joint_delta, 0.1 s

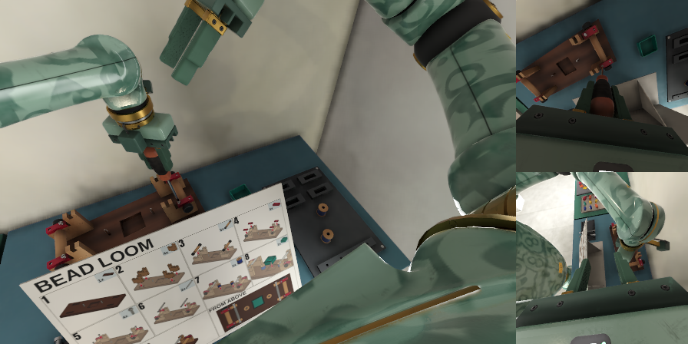R joints 97 49 -63 107 148 -90 1, 414 -100 468, 0 71 -70, 100 0 0, 44. L joints 101 2 -103 69 131 -97 56, 498 -22 237, -1 0 -100, -63 -77 0, 29. Torso joints 420. Base. Head -31 50. Camera 106 -39 607, 55 -32 -77, -51 -86 0

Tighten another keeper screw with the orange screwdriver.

L539490439503537555763490 B500500500 E500500
